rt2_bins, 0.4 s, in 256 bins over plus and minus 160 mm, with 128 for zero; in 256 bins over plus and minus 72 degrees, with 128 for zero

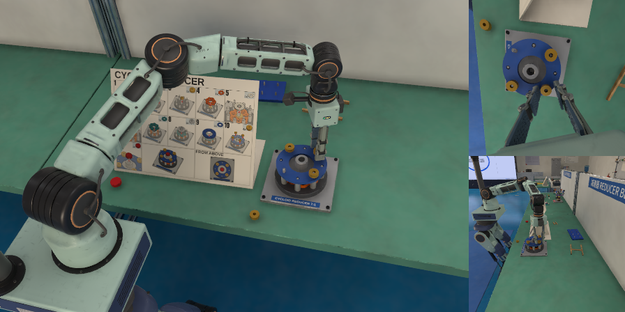R 484 -426 102, 0 1 -100, 93 38 0, 36. Base. Camera -388 -499 1024, 64 23 -74, 25 -96 -8

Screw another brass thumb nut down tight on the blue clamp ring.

0 128 128 128 128 127 186 189 128 128 128
